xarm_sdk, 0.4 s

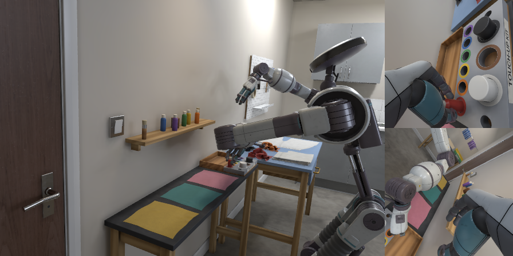R 626 -335 1262, 42 0 -91, 1 100 0, 58, tips 21 18 153, 30 97 154, 6 97 154. L 634 -244 876, 34 33 -88, -70 72 0, 20, tips 21 -36 154, 30 -77 155, 6 -76 155. Base. Camera 51 1520 1437, 44 -88 -19, -89 -46 6
right.set_servo_cartesian([626.0, -335.4, 1261.9, 180.0, 24.9, 179.4])
right.set_gripper_position(417)
right.move_thumb(21.4, 18.4, 153.4)
right.move_index(30.1, 97.0, 154.4)
right.move_middle(5.6, 97.4, 154.3)
left.set_servo_cartesian([634.0, -244.0, 875.6, 179.9, 28.5, -135.7])
left.set_gripper_position(143)
left.move_thumb(21.4, -35.9, 153.5)
left.move_index(29.6, -77.0, 154.9)
left.move_middle(5.8, -75.5, 154.6)
base.move(0.0, 0.0, 0.0)

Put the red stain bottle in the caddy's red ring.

right.set_servo_cartesian([625.8, -335.2, 1261.9, 180.0, 24.9, 179.4])
right.set_gripper_position(411)
right.move_thumb(21.4, 20.3, 153.4)
right.move_index(30.1, 96.1, 154.4)
right.move_middle(5.7, 96.4, 154.3)
left.set_servo_cartesian([634.2, -244.0, 870.6, 180.0, 28.6, -135.7])
left.set_gripper_position(38)
left.move_thumb(22.8, -47.4, 150.5)
left.move_index(29.4, -69.0, 152.4)
left.move_middle(6.1, -72.0, 153.4)
base.move(-0.1, -0.2, 0.0)
